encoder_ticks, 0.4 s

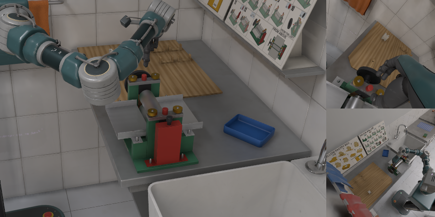R joints 79 62 -64 108 115 -79 -41, 456 -155 1093, 0 1 -100, 5 100 1, 38, tips 15 20 124, 24 73 126, 6 73 125, -10 40 66, -21 39 59. Torso joints 722. Base. Camera -12 -1479 1739, 33 79 -51, 93 -35 6
2943,2758,1319,3278,3352,1152,1577,38,15,20,124,24,73,126,6,73,125,-10,40,66,-21,39,59,722,0,0,2048

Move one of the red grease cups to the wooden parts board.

2880,2743,1296,3276,3301,1206,1545,39,15,21,125,23,74,126,6,74,125,-10,39,66,-21,39,59,722,0,0,2048
